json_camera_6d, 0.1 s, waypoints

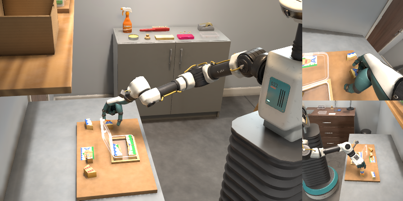R -183 91 1636, -20 94 29, -85 -31 43, 44, tips 15 7 125, 15 87 125, 6 44 74, -10 40 66, -21 39 59. Base. Camera 952, 4 -88 -48
{"arm": {"position": [-0.183, 0.091, 1.636], "rotation": [-0.490, 0.159, -0.857, -0.850, -0.307, 0.429], "gripper": 0.044, "thumb": [0.015, 0.007, 0.125], "index": [0.015, 0.087, 0.125], "middle": [0.006, 0.044, 0.074], "ring": [-0.010, 0.040, 0.066], "little": [-0.021, 0.039, 0.059]}, "base": [0.000, 0.000, 0.000]}

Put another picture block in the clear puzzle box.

{"arm": {"position": [-0.209, 0.083, 1.650], "rotation": [-0.658, 0.005, -0.753, -0.694, -0.391, 0.605], "gripper": 0.044, "thumb": [0.015, 0.007, 0.125], "index": [0.015, 0.086, 0.125], "middle": [0.006, 0.044, 0.073], "ring": [-0.010, 0.041, 0.066], "little": [-0.020, 0.039, 0.060]}, "base": [0.000, 0.000, 0.000]}
